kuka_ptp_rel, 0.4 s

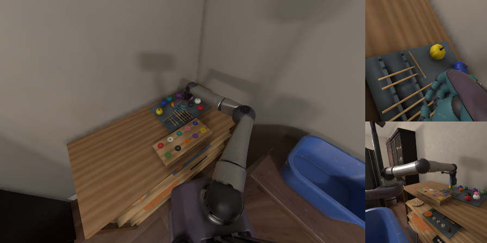R joints 33 81 79 66 -64 62 -36, 673 60 82, -8 -18 -98, 46 87 -20, 2, tips 17 35 107, 19 59 108, 6 43 74, -10 40 66, -22 39 60. Torso joints 638. Base. Head -8 50. Camera 19 142 759, 63 -9 -77, -14 -99 0

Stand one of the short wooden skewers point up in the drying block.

PTP_REL {A1 -7.23, A2 3.43, A3 2.24, A4 -6.80, A5 1.82, A6 10.35, A7 -18.76}
GRIP(1.5)
SET_torso({t1 2.6})
